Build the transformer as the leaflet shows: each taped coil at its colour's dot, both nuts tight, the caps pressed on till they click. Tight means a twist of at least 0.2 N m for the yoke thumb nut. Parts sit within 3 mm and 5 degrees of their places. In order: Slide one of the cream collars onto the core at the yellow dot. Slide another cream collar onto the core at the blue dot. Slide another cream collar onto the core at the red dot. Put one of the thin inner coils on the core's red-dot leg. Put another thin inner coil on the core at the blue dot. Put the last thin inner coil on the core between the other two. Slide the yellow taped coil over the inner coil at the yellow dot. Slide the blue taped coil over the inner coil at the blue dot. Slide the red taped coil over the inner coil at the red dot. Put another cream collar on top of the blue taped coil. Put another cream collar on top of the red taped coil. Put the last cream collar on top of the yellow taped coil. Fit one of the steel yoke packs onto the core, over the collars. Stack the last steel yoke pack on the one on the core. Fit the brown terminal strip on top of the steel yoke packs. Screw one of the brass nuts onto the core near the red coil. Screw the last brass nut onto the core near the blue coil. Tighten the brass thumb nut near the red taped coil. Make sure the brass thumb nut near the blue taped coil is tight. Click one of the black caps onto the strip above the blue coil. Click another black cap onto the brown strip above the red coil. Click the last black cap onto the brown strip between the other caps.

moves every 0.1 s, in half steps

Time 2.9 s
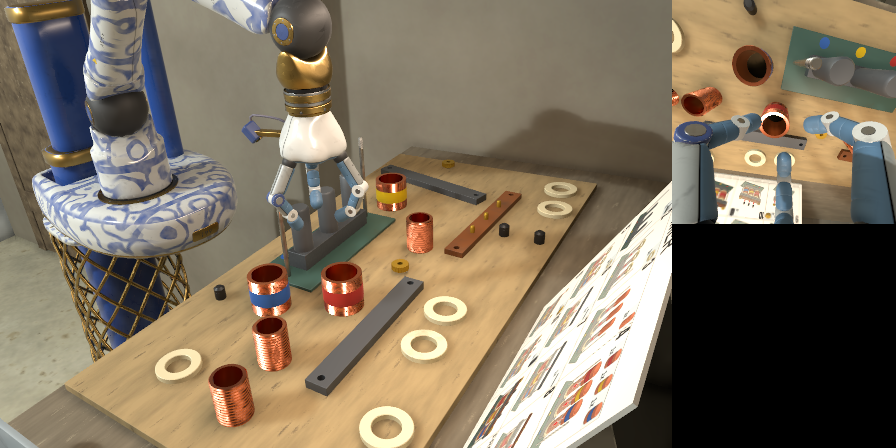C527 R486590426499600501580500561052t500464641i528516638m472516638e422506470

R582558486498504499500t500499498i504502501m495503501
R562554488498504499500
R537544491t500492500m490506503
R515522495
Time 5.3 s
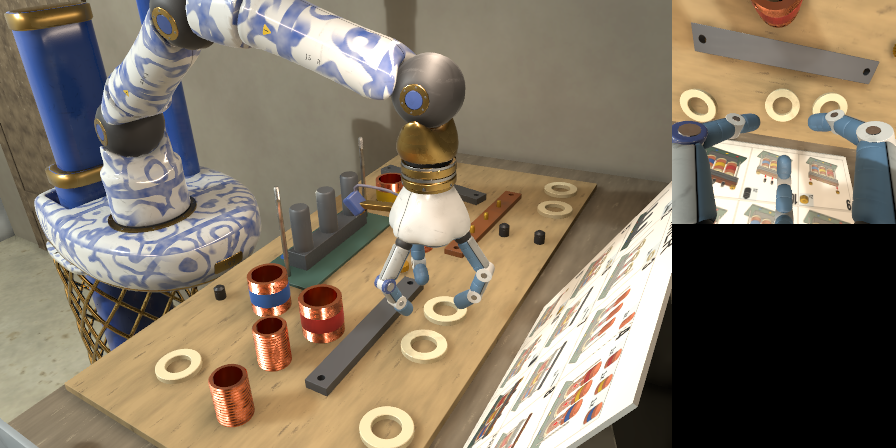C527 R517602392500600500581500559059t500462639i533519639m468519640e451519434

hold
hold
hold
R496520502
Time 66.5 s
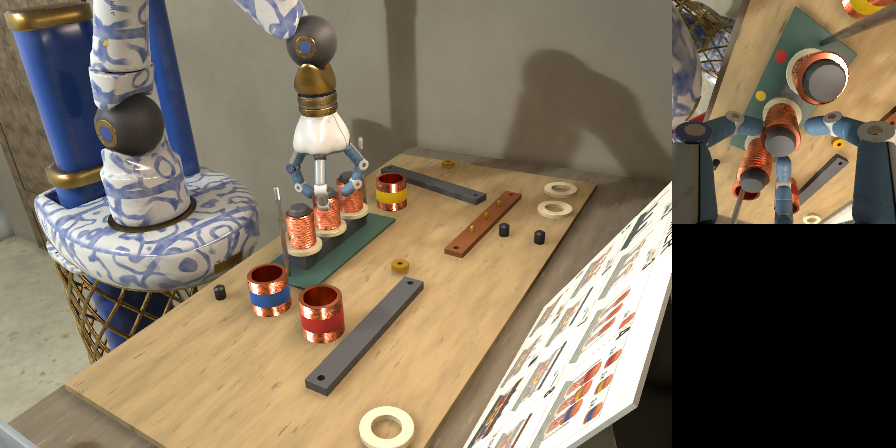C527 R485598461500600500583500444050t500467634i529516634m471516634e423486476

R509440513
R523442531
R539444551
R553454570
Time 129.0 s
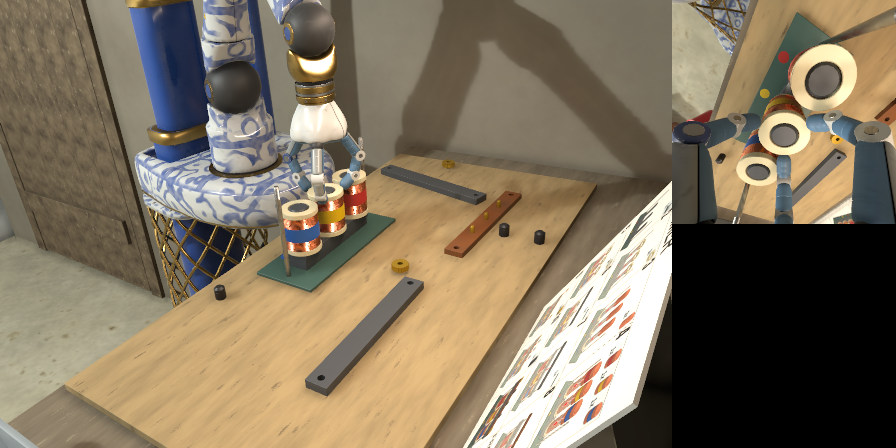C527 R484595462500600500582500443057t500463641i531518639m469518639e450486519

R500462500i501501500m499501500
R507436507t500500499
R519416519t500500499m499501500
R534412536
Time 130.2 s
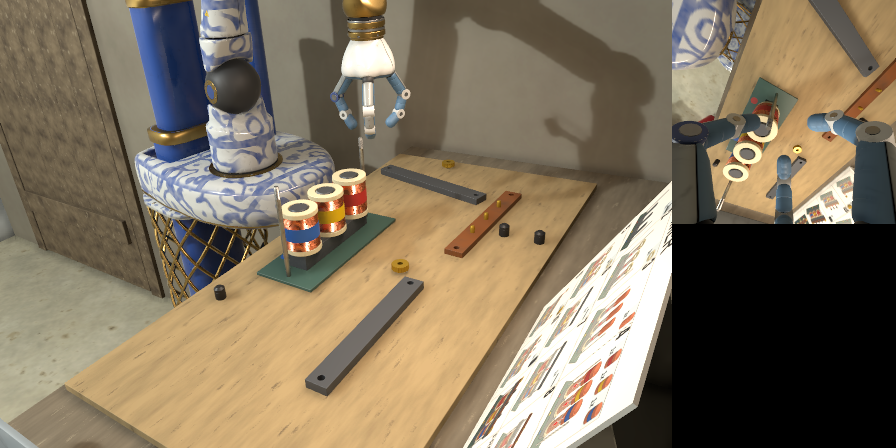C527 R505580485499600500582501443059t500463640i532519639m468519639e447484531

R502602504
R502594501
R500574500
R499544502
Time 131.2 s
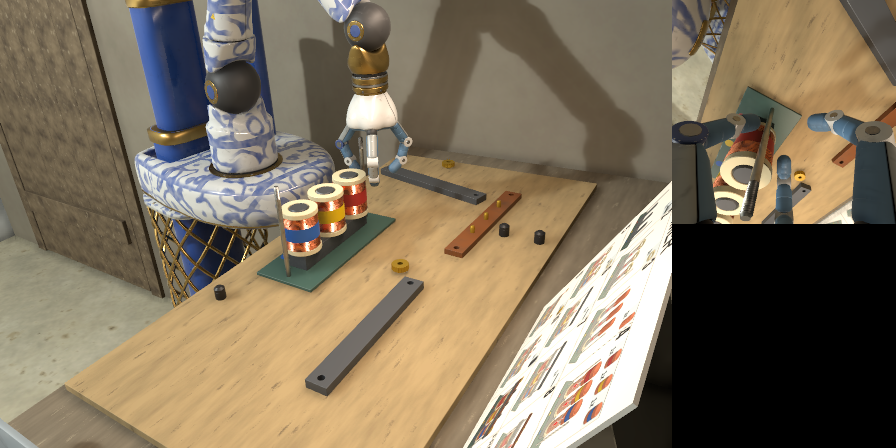C527 R505600486500600500582500443059t500462640i533519640m467519640e455486523

Rt500471509i523514509m476514509
Rt500464506i531518506m469518506
Rt500471500i527516501m473515501
Rm484509498
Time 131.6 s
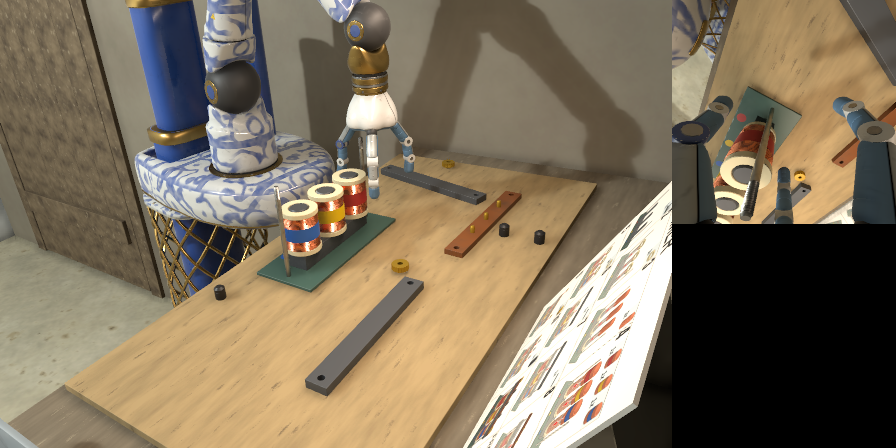C527 R505599486500600500582500443133t500425648i564537648m436537648e455486523

Rt500493498i507504498
hold
hold
hold
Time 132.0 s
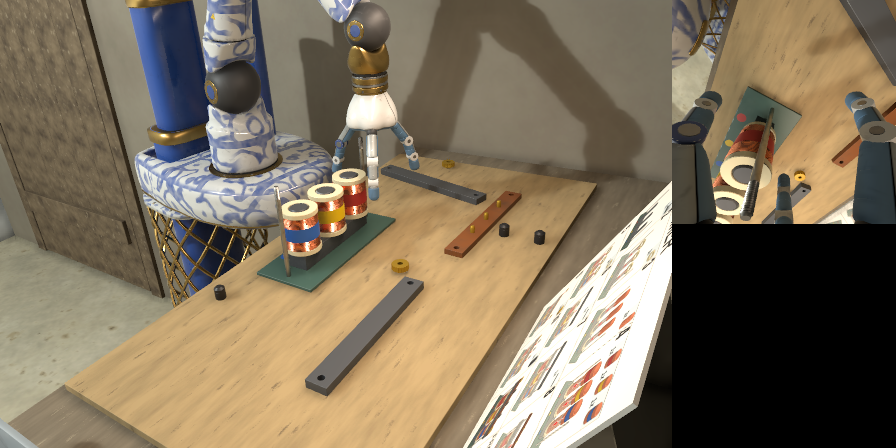C527 R505599486500600500582500443142t500418646i571541646m429541647e455486523

R514498516501494498500t500511500i495497500m505498500
R530496531501484498500t500514500i490494500m510495500
R538494541500468500500t500512500i490494500m510494500
R540496545500452500500t500508500i490494500m509495500
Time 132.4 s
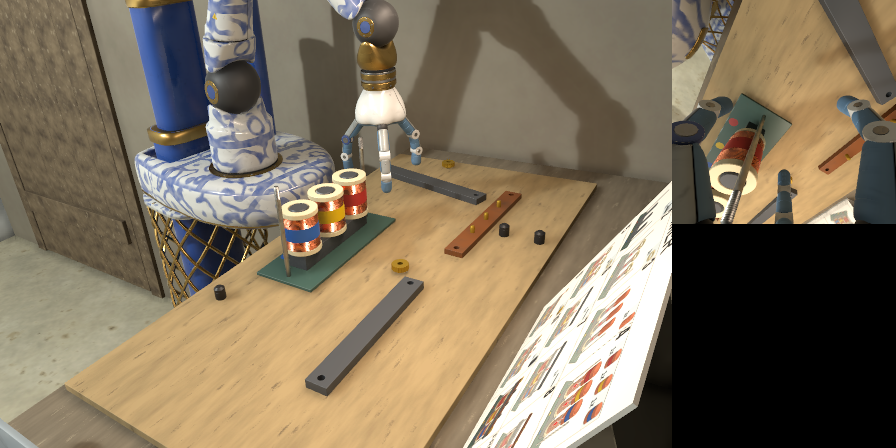C527 R510599491500600500589500454125t500431646i561536647m439536647e456486523

R542496546500444500500t500505500i490494500m509495500
R542498546500444500500t500505500i490494500m509495500
R540500545501444498500t500505500i490494500m509495500
R540500545501444498500t500506500i490494500m509494500
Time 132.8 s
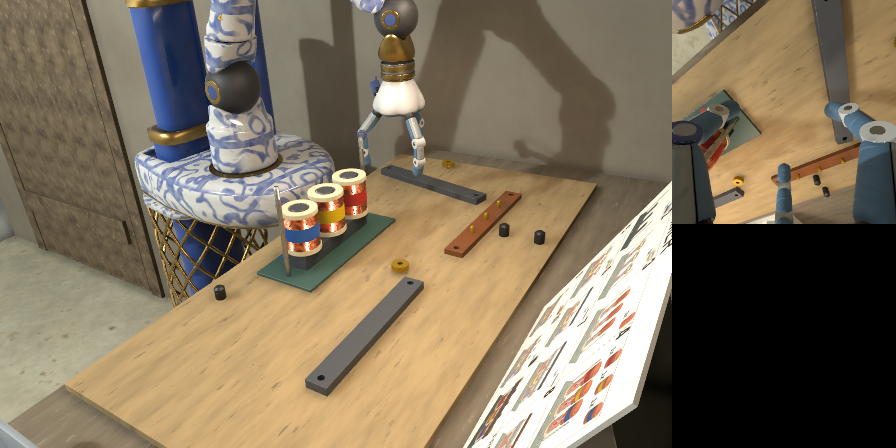C527 R519598501500600500600500494103t500438647i550529647m449530647e459487524

R542502546502444501500t500507500i490494500m509494500
R541504548502444501500t500508500i490494500m509494500e524510485
R540508545501444498500t500508500i490494500m510494500
R540512542501444498500t500508500i495497500m510494500
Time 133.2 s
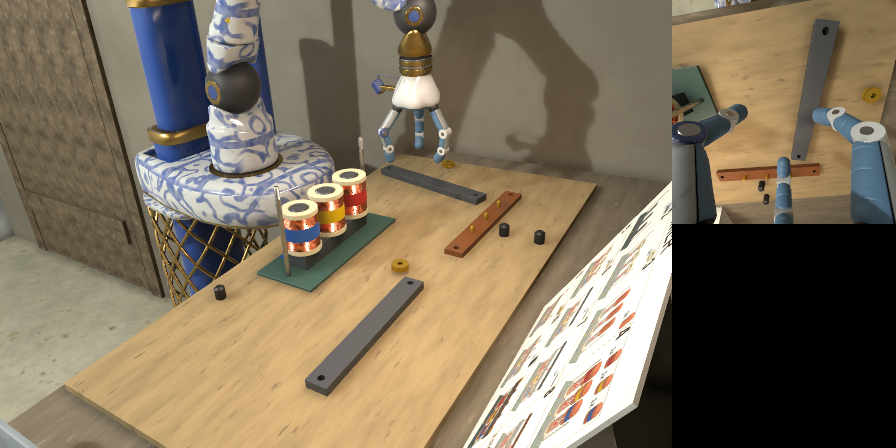C527 R527599509499600500595501530082t500446647i539522647m459524647e464489521

R538520544501444498500t500508500i495498500m505498500
R534528539501448498500t500511500i496498500m505498500
R522538526501466498500t500501500i498499500m503499499
R511544512500484500500t500504499i493496498m509495498
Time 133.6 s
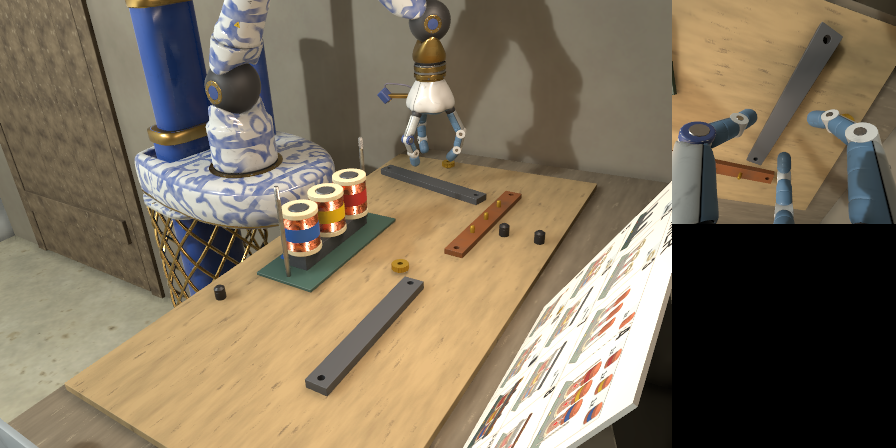C527 R535605518500600501576500565063t500457647i533519647m467519647e472493518

R504532505t500503500i499499500m501499500
Rt500505500
R498502499t500504501
Rt500504500i495497499m504497499
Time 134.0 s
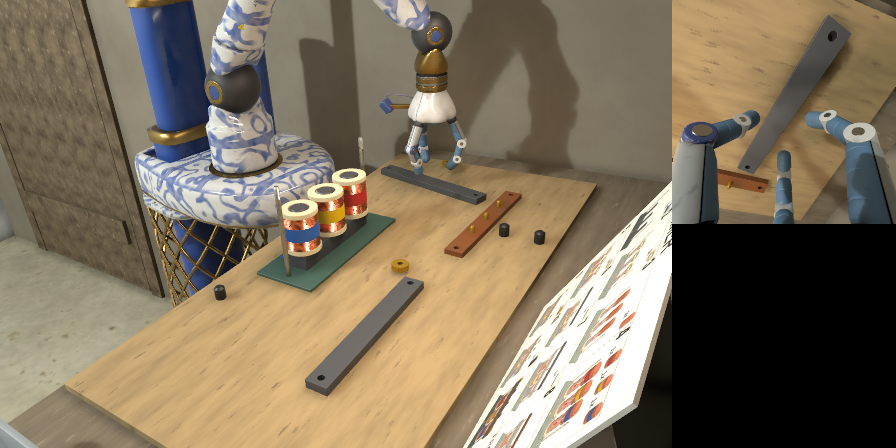C527 R536609519500600500574500567058t500461647i531518647m469518647e475494517

Rt500502500i501501500m499500500
hold
hold
R499522502
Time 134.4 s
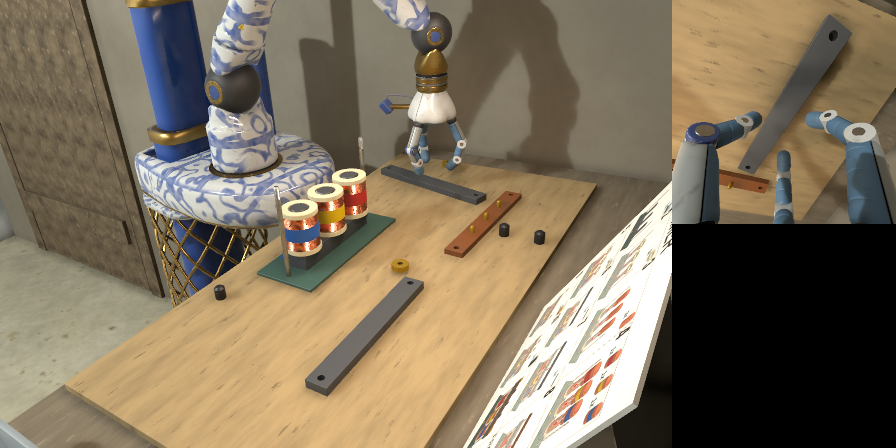C527 R536610518500600500574500567057t500463647i532518647m468518647e475494517

R497544501
R497546501
R500534500
R500518500
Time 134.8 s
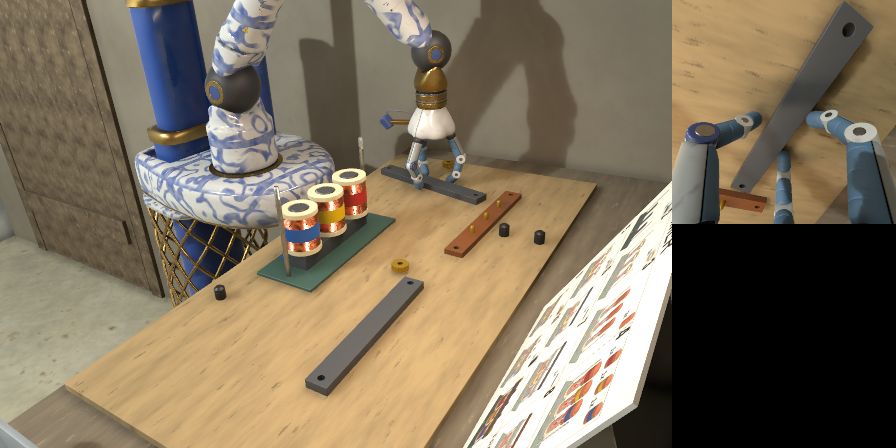C527 R535618519499600500574500567058t500463647i532519647m468518647e480497515

hold
hold
Rt500506500i495497500m505498500
R500504500499500502500t500511500i490494500m509495500
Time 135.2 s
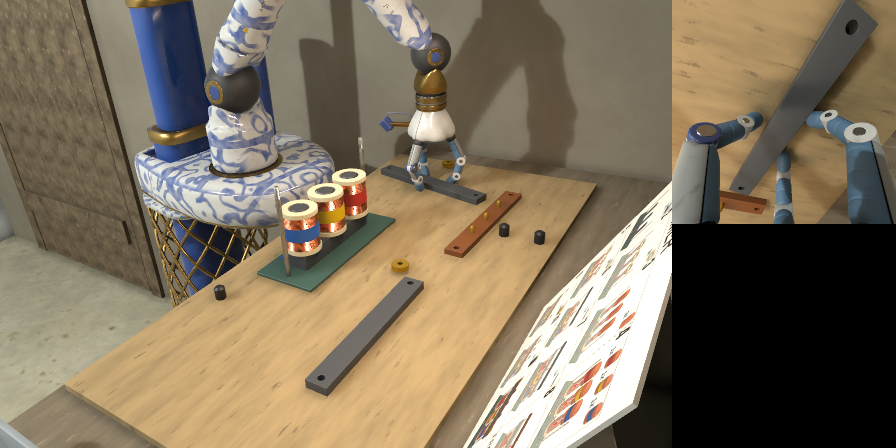C527 R535618519500600500574500567054t500466647i531518647m469517646e480497515

R500506500497500505500t500512500i490494500m510495500
R502506501493500507500t500512500i490494500m501500500
R502510501492500509500t500500499i489493500m497501500
R502512501491500511500i489493500
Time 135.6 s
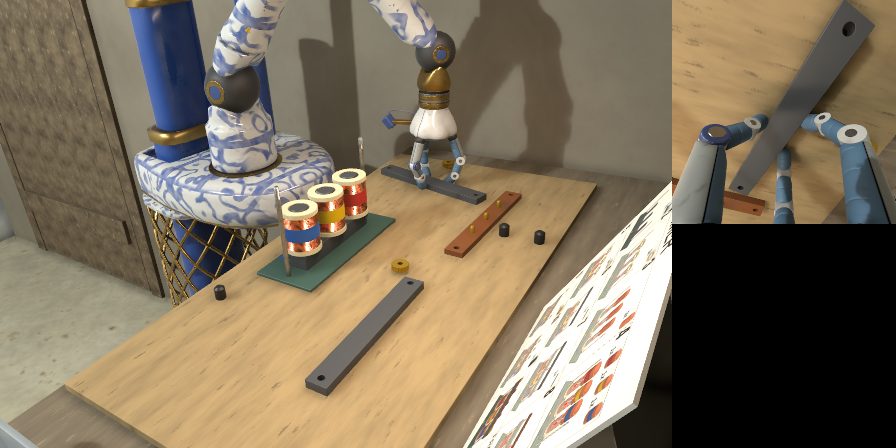C527 R536618519495600497574506567045t500470648i525515647m472516646e482498516

R501514498490502508500i489493499m498501500
R502516497490500508500t500509497i493495497m507497498
Rt500521493i480488490m521489492
Rt500531486i469482480m532482483
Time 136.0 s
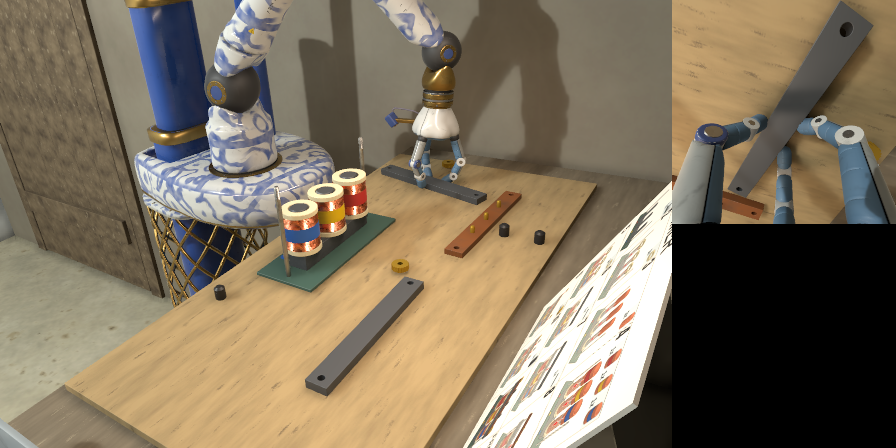C527 R536619519491599494574511567033t500471647i516514644m481514643e484499518

R500512496496500502500t500532484i470480479m529482482
R499508497t500532483i482479485m517481487
R499506497497500501500t500530485i487481487m513483489
R499502497i487481488
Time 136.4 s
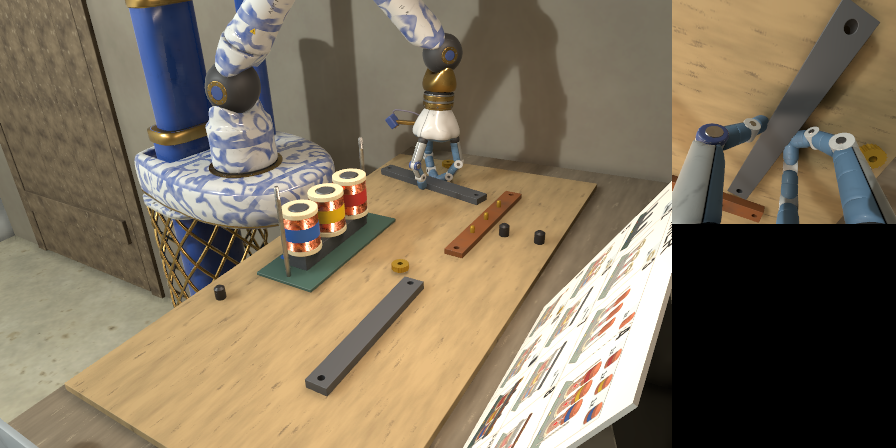C527 R536619519490599492574513566024t500473646i504514639m492515640e485500518

R499492497
R499474497500502500500
R497442493500510500500
R491416487500522500500
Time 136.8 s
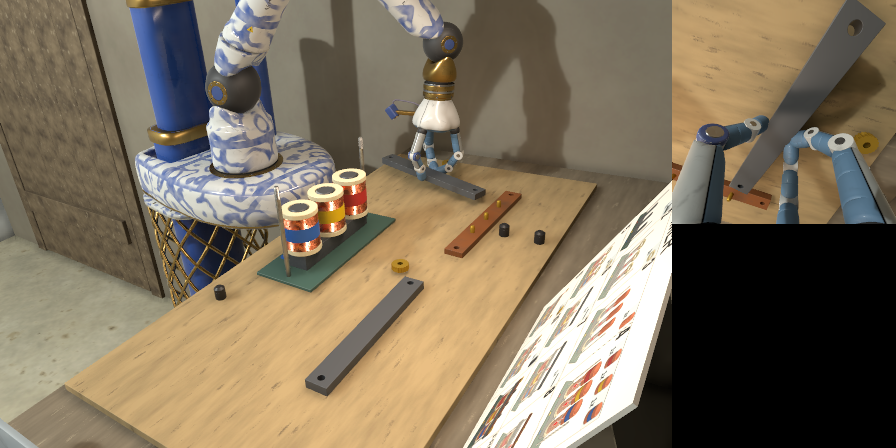C527 R535612518490599492577513562023t500473646i504515640m492515640e482498519

R485404476500530500500
R478406467500536500500
R470416457499538502500
R466422450499538502500
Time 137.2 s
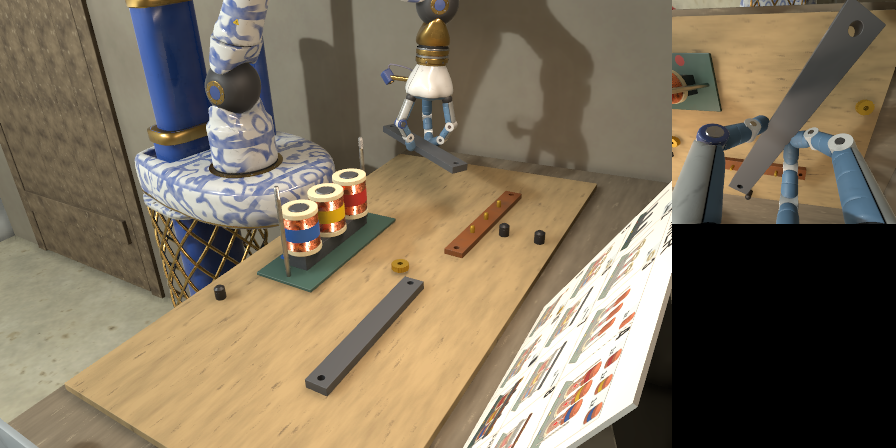C527 R530594511488599495591513540023t500473646i504515640m492515640e470491522

R463428443500538500500
R460432441500538500500
R456438436499538502500
R454446435499538502500
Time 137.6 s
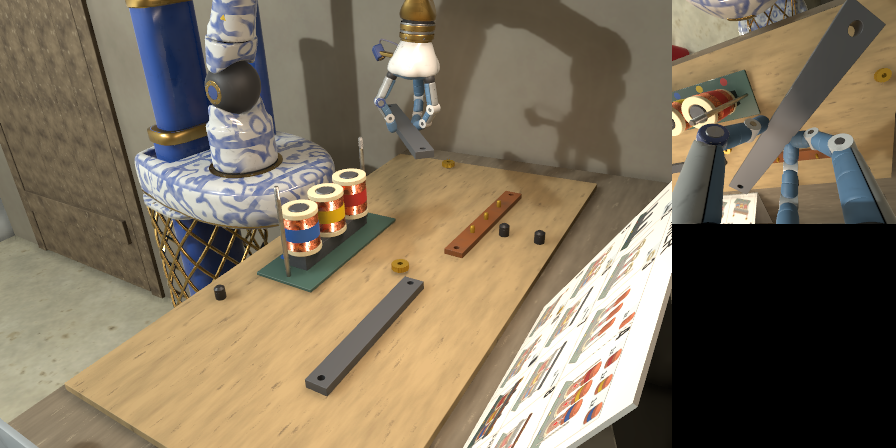C527 R521581498488599499598512514023t500473646i503515640m492515640e460487524

R452450431499538502500
R452454431499538502500
R451458428499538502500
R449462427499538502500
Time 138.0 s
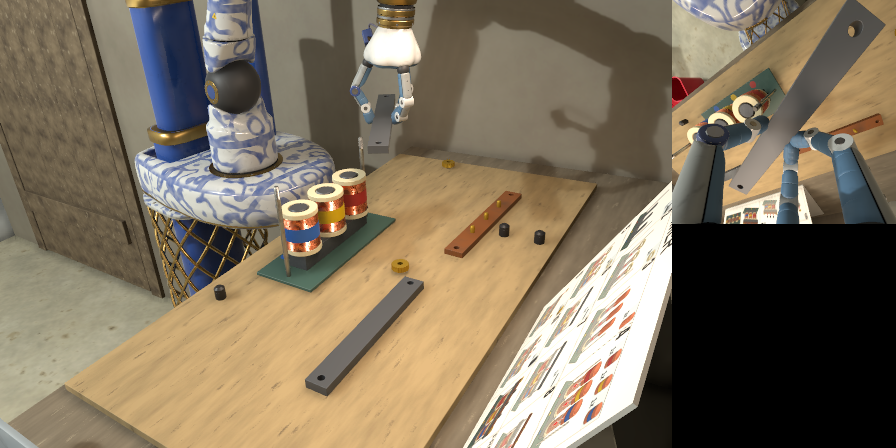C527 R511573483488599502598512486023t500473646i503515640m492515640e455486524

R448464426499538502500
R446470425499538502500
R448476426499538502500
R447484423499538502500
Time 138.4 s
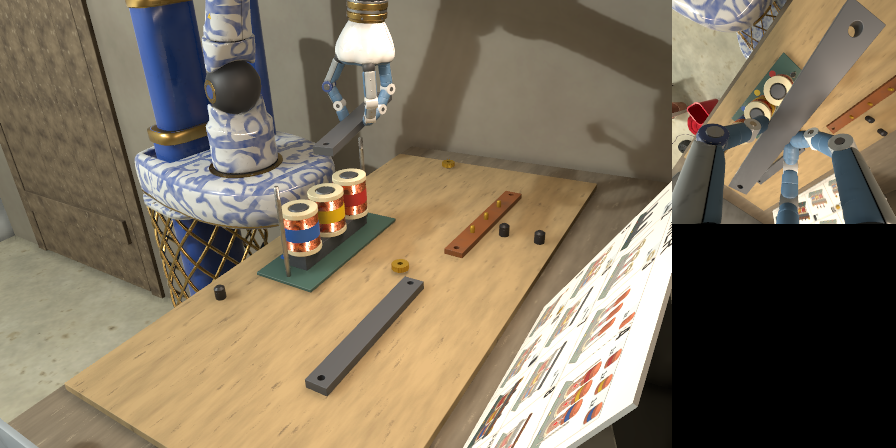C527 R501568470488599506592513462023t500473646i503515640m492515640e453486521

R450496430499534502500
R455508440500530500500
R472522463500518500500
R489530484
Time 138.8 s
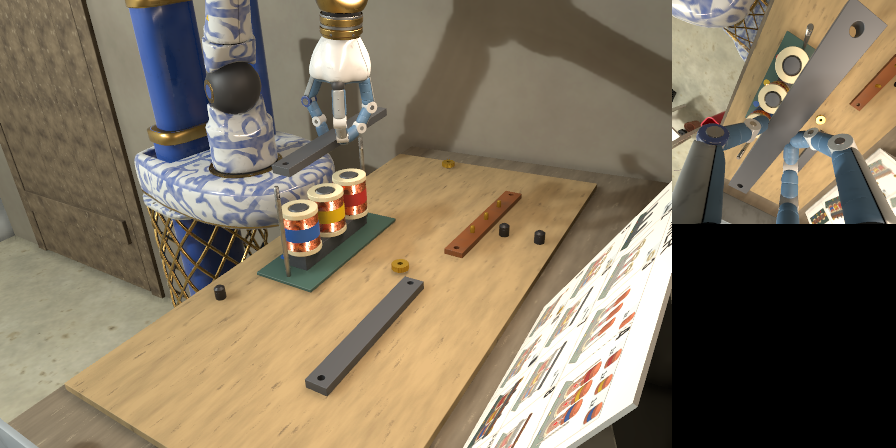C527 R492571457490599509582513444023t500473646i503515640m492515640e453487516

R498522496
R500506500
Ri488480486
hold
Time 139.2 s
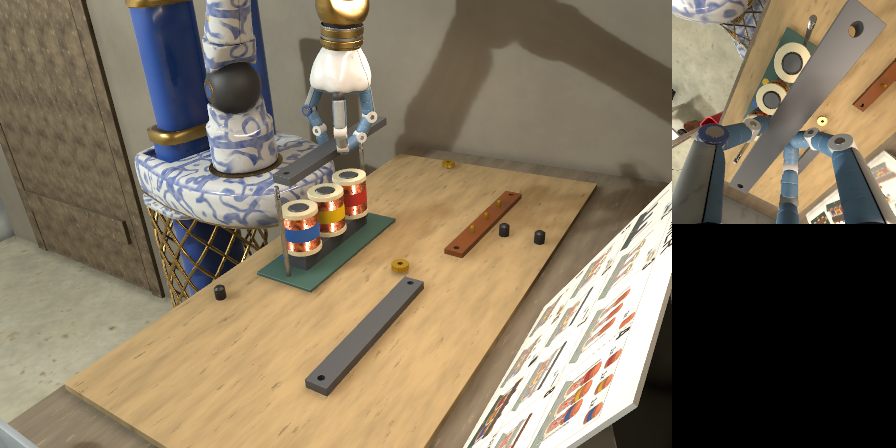C527 R492574457490599508582513444023t500473646i503515640m492515640e454488515

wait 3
R500496500
R497496501499500502500
R490500508497498501500
R483502515494498501500
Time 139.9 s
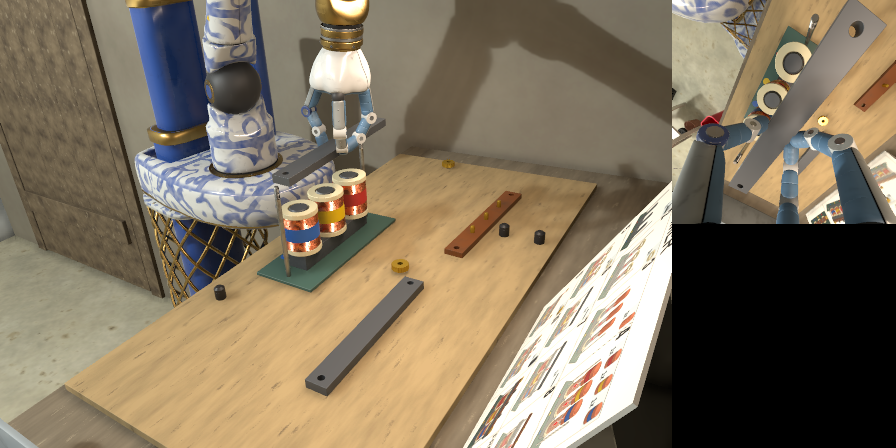C527 R491574457489599507582513444023t500473646i503515640m492515640e453487516

R477504521494496501500
R477506521494496501500
R483508515
R489510510
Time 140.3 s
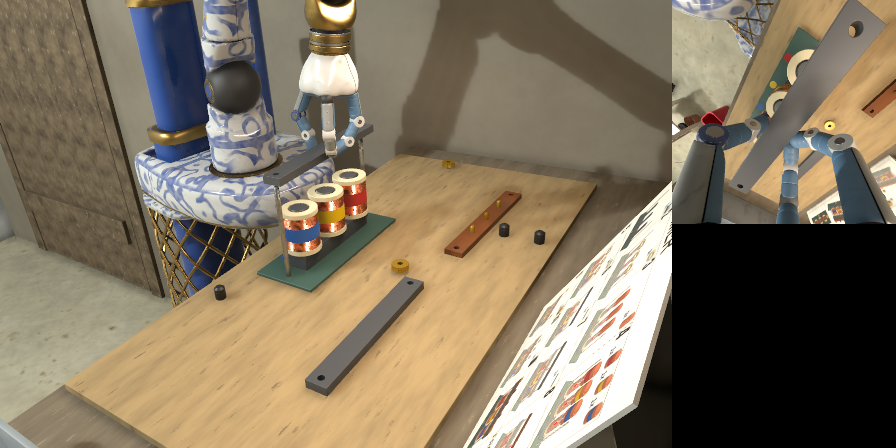C527 R486577461489599503583511445023t500473646i503515640m492515640e450486521

R496508502
R500502500
R499498502
R496500502
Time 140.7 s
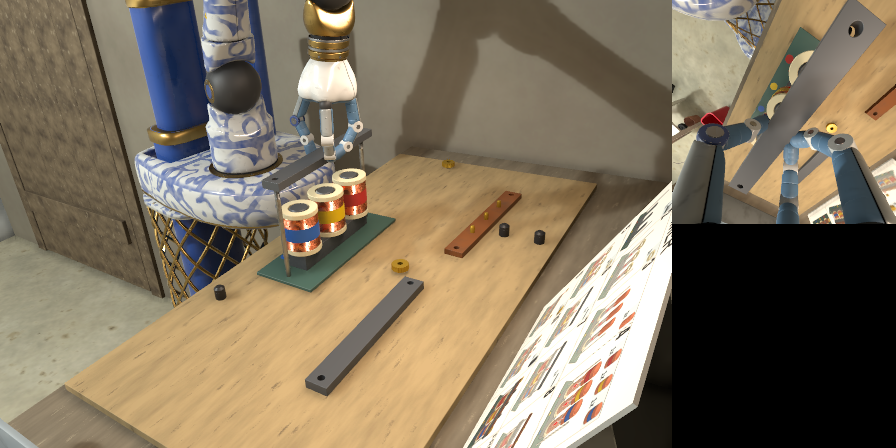C527 R486579461489599503583511445023t500473646i503515640m492515640e450486521

R497500501
R503498499
R502498501
R498498503
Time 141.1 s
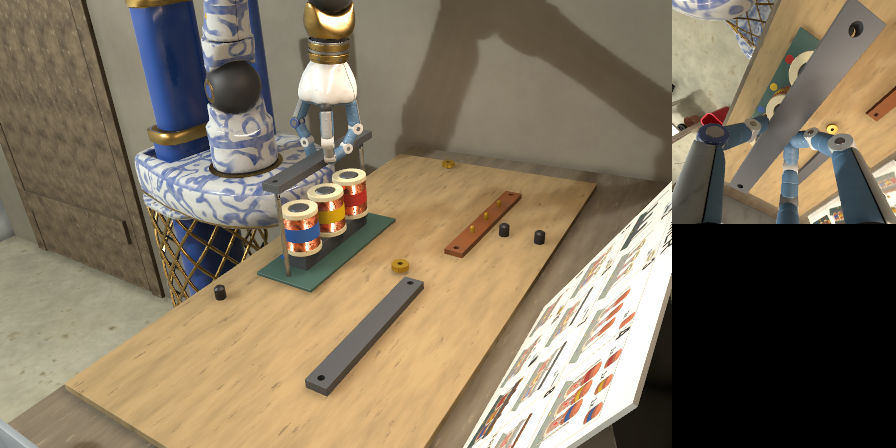C527 R486580461489599503583511445023t500473646i503515640m492515640e450486520

R499498502
R501498498
R501500498
hold
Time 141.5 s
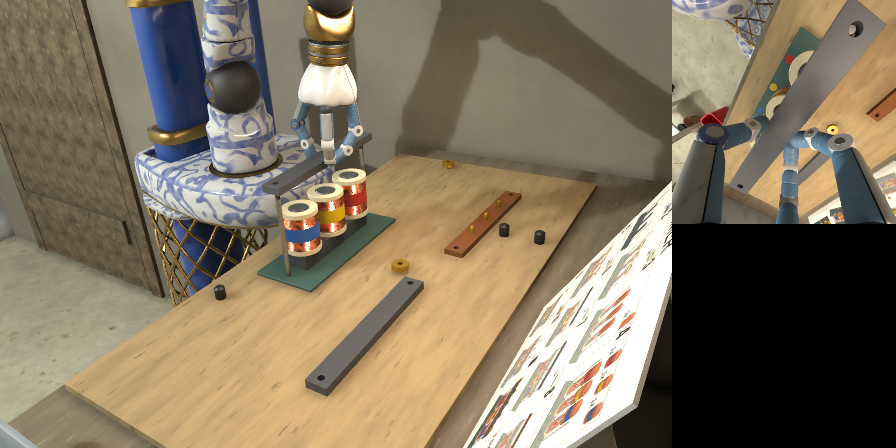C527 R486581461489599503583511445023t500473646i503515640m492515640e450486520

hold
R500496500
hold
hold
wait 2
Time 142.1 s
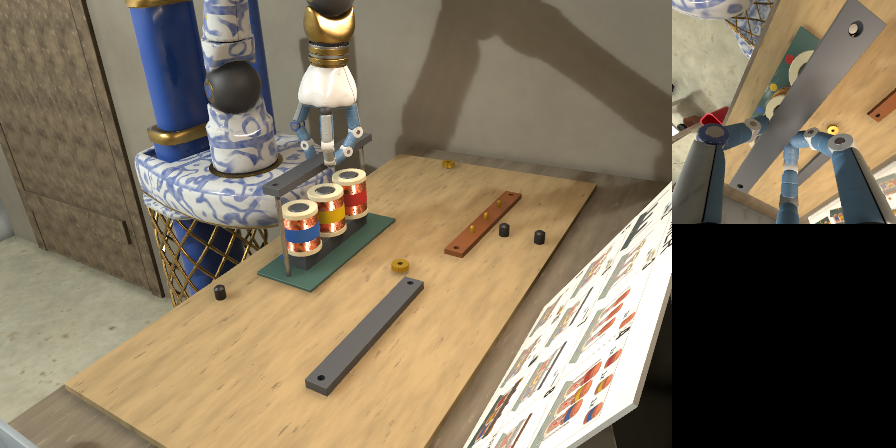C527 R486581461489599503583511445023t500473646i503515640m492515640e450486520

R499510502
R499528502
R500538500
R500536500
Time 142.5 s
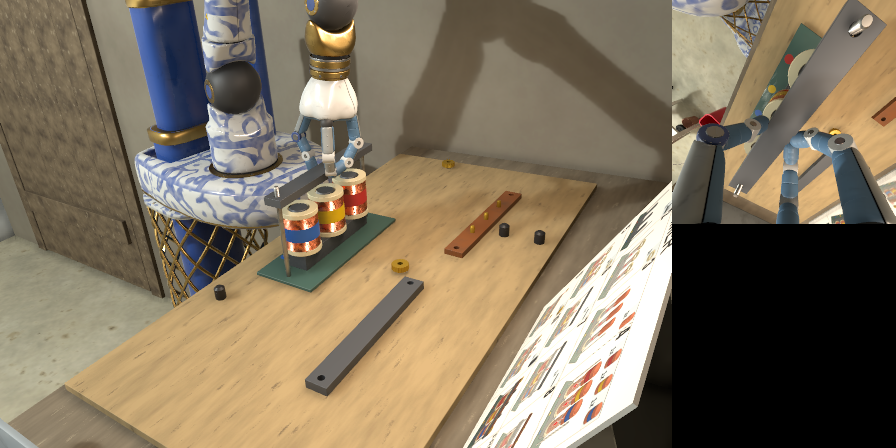C527 R486587461489599503583511445023t500473646i503515640m492515640e452487518

R499530502
R500520500
R500510500
hold
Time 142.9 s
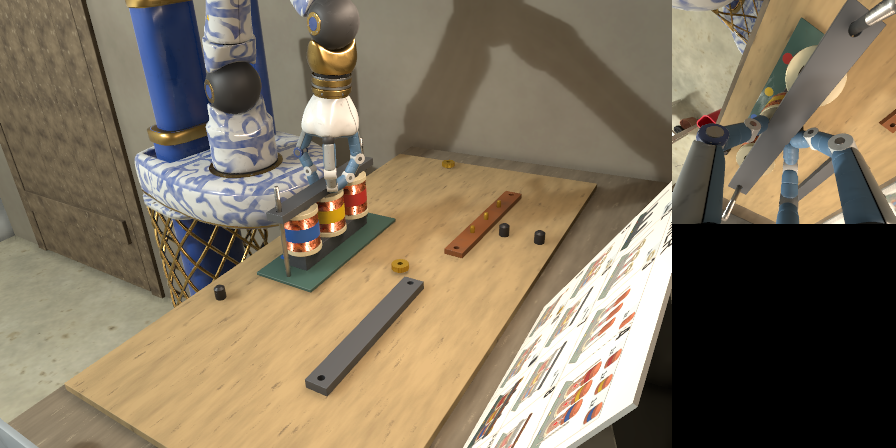C527 R486592461489599503583511445023t500473646i503515640m492514640e453487516

hold
R500496500
hold
Ri488479486m514483488
hold
R500500500t500519493i491490493m509491494
R500502500t500503499i499498499m502498499
Rt500499500i501500500m499500500
Rt500499500i502501500m498501500
Rt500499500i502501500m498501500
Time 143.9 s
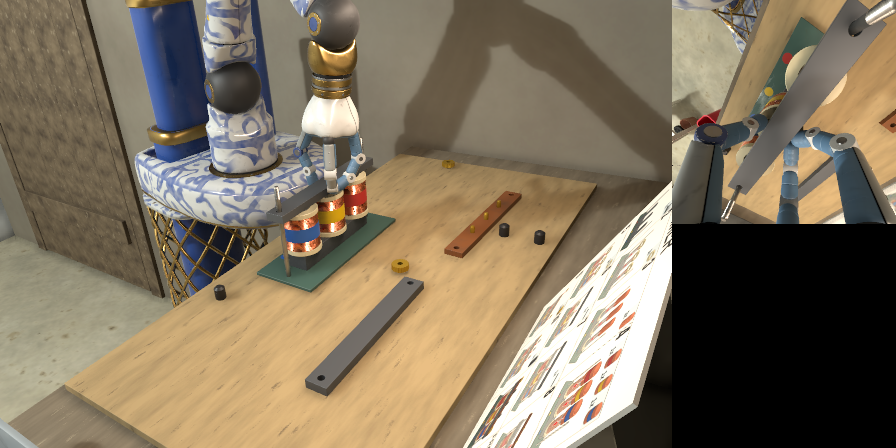C527 R486592461489599503583511445027t500470647i505516640m490516641e453487516

Rt500498499i502501500m498501500
Rt500493500i514504503m489503503
Rt500492500i521503505m485502505
Rt500496501i519501505m486501505
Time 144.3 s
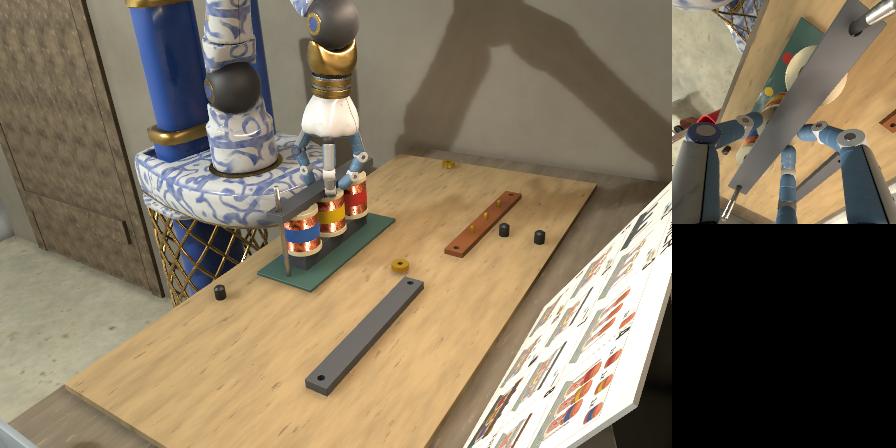C527 R486592461489599503583511445043t500463646i517517642m480517644e453487516

Rt500501500i517502505m488502504
Ri516503505m490501503
Ri509501502m495500501
Ri501499500m499499500
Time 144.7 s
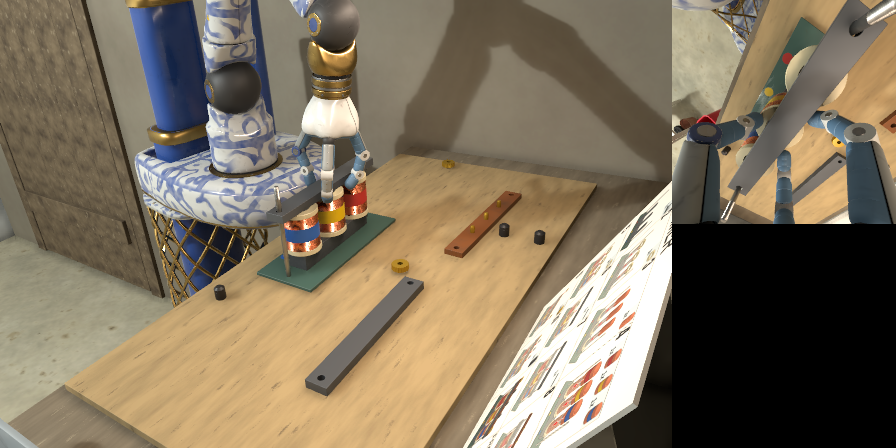C527 R486592461489599503583511445056t500465646i533519647m469518647e453487515

hold
R500490500
R499470502
R500454496
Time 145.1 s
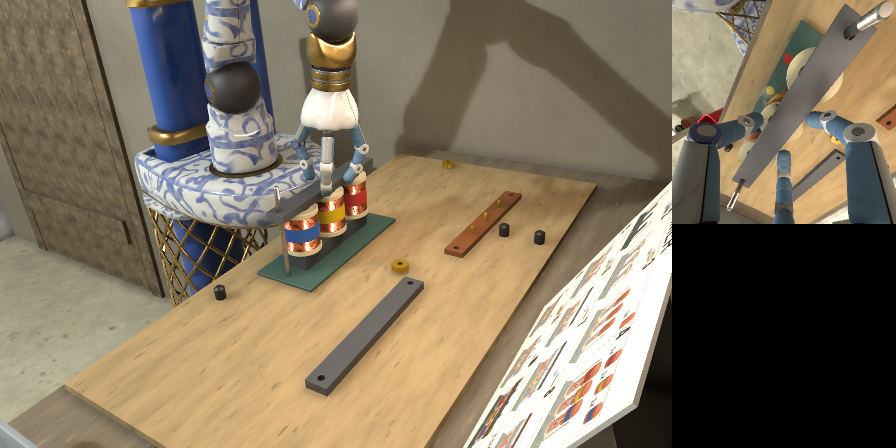C527 R486588462489599503583511445055t500465646i531518647m470518647e453487517

R504450483
R509456463
R516470434499500497500
R521480409499500494500
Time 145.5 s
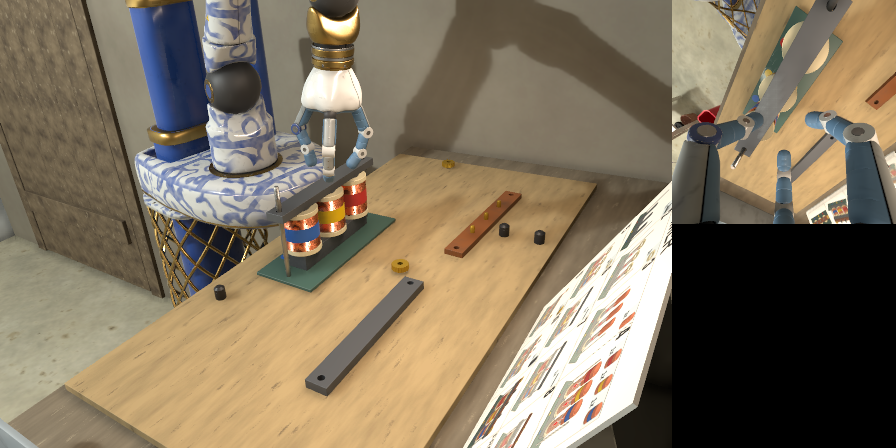C527 R488580451490599503583510445055t500465646i531518647m470518647e453488514

R523494398499500494500
R525504395498500496500
R525514395496500495500
R524524396497500493500
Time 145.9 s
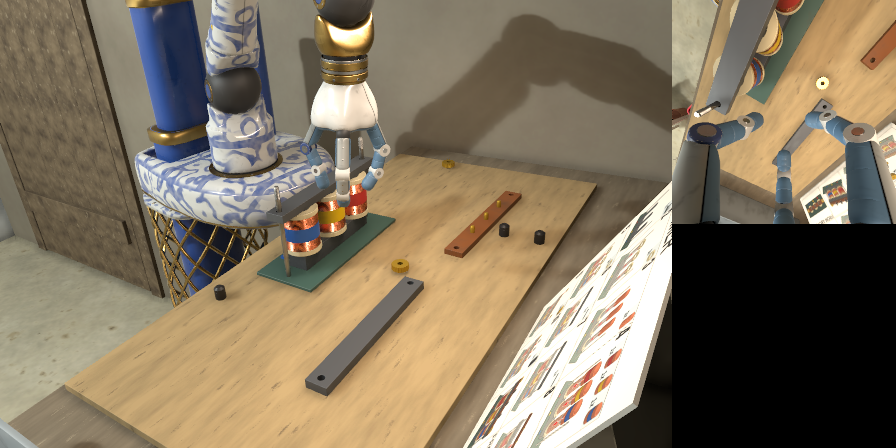C527 R493581429493600503584507445055t500465646i531518647m470518647e460496498

R522532395497500493500
R522542400497500493500
R522554407496500495500
R520566418496500495500
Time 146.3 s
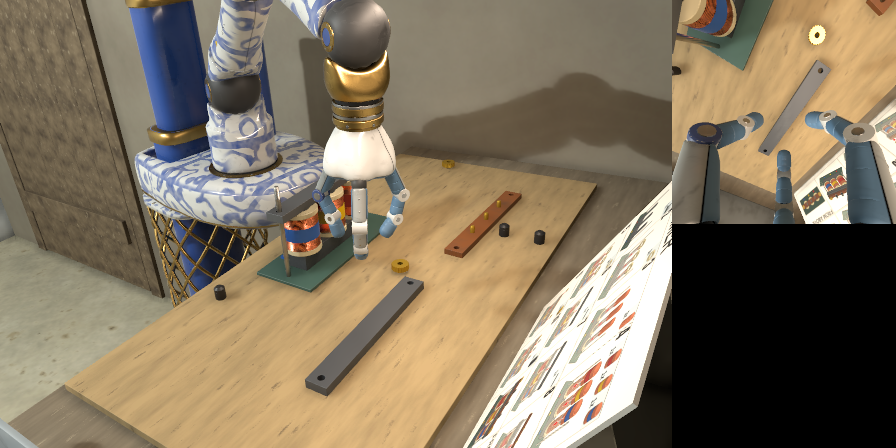C527 R498591408497600502584504445055t500465646i531518647m470518647e466511481

R517580433495500492500
R511584453
R505578474
R502558489497500498500
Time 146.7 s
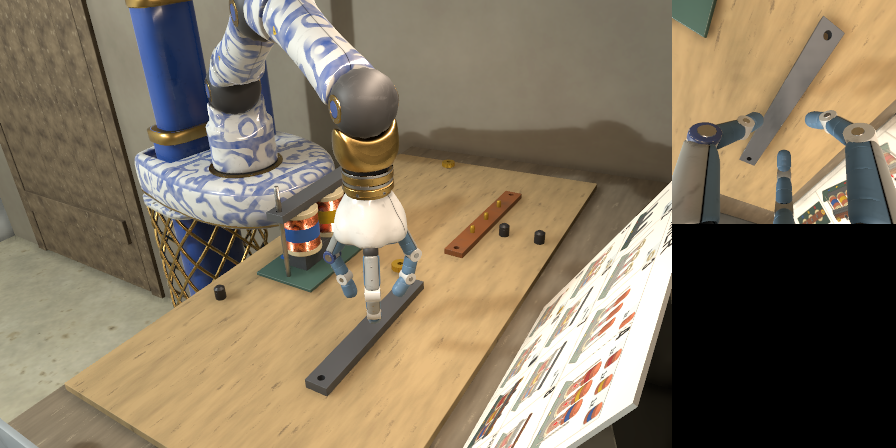C527 R500605400500600501584501445055t500465646i531518647m470518647e468525471

R501530498
R500510500
hold
hold
hold
